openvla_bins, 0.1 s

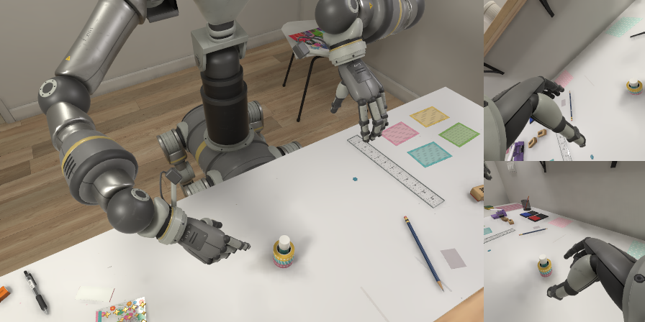R -20 144 658, 46 18 87, 75 44 -49, 41, tips 13 2 105, 12 76 106, 5 37 62, -8 34 56, -18 33 50. L 210 -75 660, 6 70 71, -47 -61 64, 81, tips 13 10 103, 18 -89 104, 3 -90 105, -11 -90 102, -24 -88 86. Camera 711, -6 -70 -71

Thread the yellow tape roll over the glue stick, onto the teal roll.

126 127 128 128 128 128 132 128 128 128 128 128 128 128 128 128 128 128 128 128 128 128 128 128 128 128 128 128 255 128 128 128 128 128 128 128 128 128 128 128 128 128 128 128
